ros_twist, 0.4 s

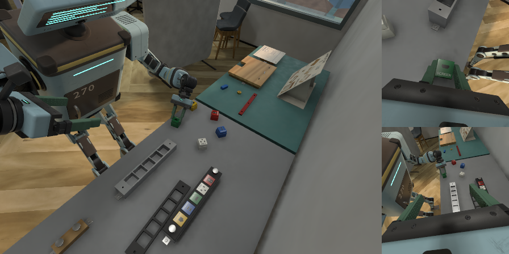R 423 -211 466, -4 83 -55, 100 7 3, 110. L 365 259 49, 16 -62 -77, -97 -24 0, 38. Base. Camera 811 -338 805, -34 58 -74, 80 59 10

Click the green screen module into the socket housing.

right_twist: {linear: {x: 0.000, y: 0.000, z: 0.000}, angular: {x: 0.00, y: 0.00, z: 0.00}}
right_gripper: {position: 0.110}
left_twist: {linear: {x: 0.002, y: -0.005, z: 0.066}, angular: {x: 0.00, y: 0.00, z: 0.07}}
left_gripper: {position: 0.029}
cmd_vel: {linear: {x: 0.000, y: 0.000}, angular: {z: 0.000}}
